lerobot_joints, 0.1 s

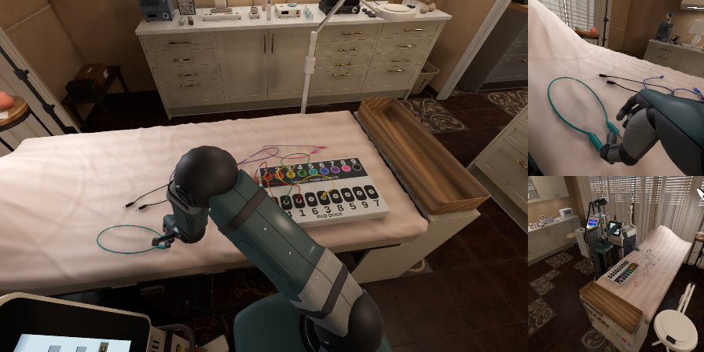R joints -43 50 113 -28 44, 465 423 24, -8 49 -87, 99 16 0, 16, tips 17 25 106, 17 69 107, 6 44 74. Torso joints 620. Base. Head -12 49. Camera 16 156 798, 64 -14 -75, -21 -98 0
{"j1.pos": -42.9, "j2.pos": 49.6, "j3.pos": 112.7, "j4.pos": -28.4, "j5.pos": 43.8, "grip.pos": 17, "thumb_x.pos": 17.4, "thumb_y.pos": 25.2, "thumb_z.pos": 106.5, "index_x.pos": 17.0, "index_y.pos": 69.0, "index_z.pos": 107.4, "middle_x.pos": 6.2, "middle_y.pos": 43.6, "middle_z.pos": 74.4, "t1.pos": 620.0, "forward.pos": 0.0, "left.pos": 0.0, "turn_left.pos": 0.0, "pan.pos": -12.3, "tilt.pos": 48.9}

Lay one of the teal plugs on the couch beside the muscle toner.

{"j1.pos": -42.5, "j2.pos": 52.1, "j3.pos": 110.6, "j4.pos": -28.9, "j5.pos": 43.9, "grip.pos": 17, "thumb_x.pos": 17.4, "thumb_y.pos": 25.1, "thumb_z.pos": 106.5, "index_x.pos": 16.7, "index_y.pos": 68.9, "index_z.pos": 107.4, "middle_x.pos": 6.1, "middle_y.pos": 43.6, "middle_z.pos": 74.2, "t1.pos": 620.0, "forward.pos": -0.1, "left.pos": 0.0, "turn_left.pos": 0.0, "pan.pos": -12.3, "tilt.pos": 48.9}
